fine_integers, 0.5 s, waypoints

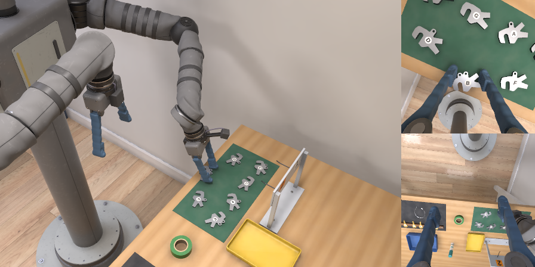R 399 -115 292, 0 0 -100, -7 100 0, 124. L 600 86 18, 31 2 -95, 8 -100 0, 47. Camera 879 -654 965, -28 66 -70, 92 40 1
39944,-11508,29199,1077,-31390,-27,12400,60030,8615,1844,-30888,-1184,-4876,4706

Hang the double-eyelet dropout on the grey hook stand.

39942,-11505,29201,1078,-31391,-17,12400,59309,8487,1763,-31171,3421,-4951,4698
